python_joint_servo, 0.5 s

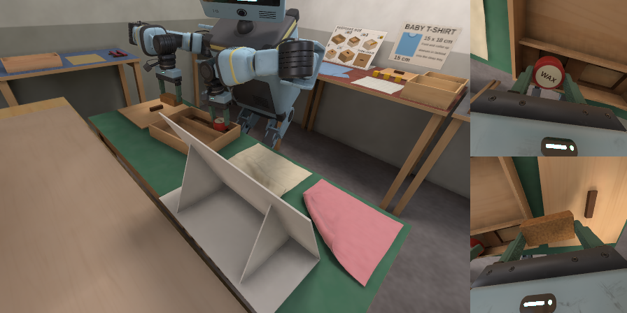R joints 134 49 -92 127 -81 91 -101, 411 -190 889, 0 0 -100, -1 -100 0, 92. L joints 140 21 -106 118 -74 80 -88, 380 64 844, -10 10 -99, 0 -99 -10, 58. Torso joints 310. Base. Camera 1051 608 1286, -67 -46 -58, -59 80 5
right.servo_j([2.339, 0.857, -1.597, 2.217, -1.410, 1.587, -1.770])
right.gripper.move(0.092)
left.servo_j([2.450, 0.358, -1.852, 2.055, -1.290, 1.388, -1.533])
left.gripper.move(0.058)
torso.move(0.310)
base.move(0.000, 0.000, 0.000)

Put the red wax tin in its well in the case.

right.gripper.move(0.088)
left.servo_j([2.417, 0.335, -1.872, 2.039, -1.318, 1.378, -1.525])
left.gripper.move(0.053)
